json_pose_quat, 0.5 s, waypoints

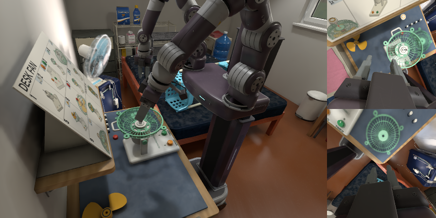R 320 -286 281, -1 0 -100, 81 -59 0, 30. L 459 159 370, 30 -23 -92, -60 -80 0, 55. Base. Camera 605 650 754, -34 -74 -58, -93 37 6
{"right": {"position": [0.320, -0.286, 0.281], "rotation": [0.001, 0.891, 0.453, -0.003], "gripper": 0.030}, "left": {"position": [0.459, 0.159, 0.370], "rotation": [0.062, 0.930, -0.311, 0.184], "gripper": 0.055}, "base": [0.000, 0.000, 0.000]}

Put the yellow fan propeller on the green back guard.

{"left": {"position": [0.518, 0.249, 0.275], "rotation": [-0.003, 0.968, -0.003, 0.252]}}
